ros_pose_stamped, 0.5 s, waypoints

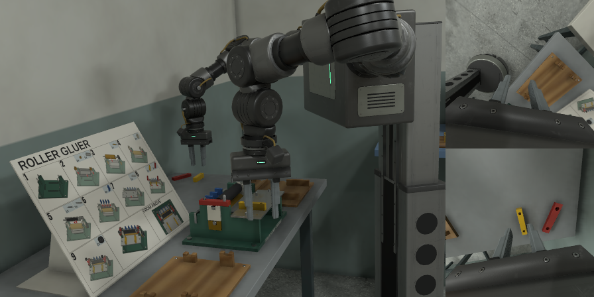R 443 -546 69, -1 0 -100, 88 -48 -1, 32. L 389 401 187, 0 0 -100, 100 -9 0, 38. Base. Camera 570 1337 527, -12 -97 -21, -99 13 -7
right_pose: {position: {x: 0.4432, y: -0.5463, z: 0.0692}, orientation: {x: -0.860, y: -0.511, z: 0.002, w: 0.003}}
right_gripper: {position: 0.0320}
left_pose: {position: {x: 0.3894, y: 0.4007, z: 0.1872}, orientation: {x: -0.737, y: -0.676, z: -0.002, w: 0.002}}
left_gripper: {position: 0.0381}
base: {forward: 0.0000, left: 0.0000, turn_left: 0.000}

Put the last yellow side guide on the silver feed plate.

right_pose: {position: {x: 0.4459, y: -0.5509, z: 0.0168}, orientation: {x: -0.860, y: -0.509, z: 0.000, w: 0.001}}
left_pose: {position: {x: 0.3898, y: 0.4009, z: 0.1875}, orientation: {x: -0.737, y: -0.676, z: -0.002, w: 0.002}}
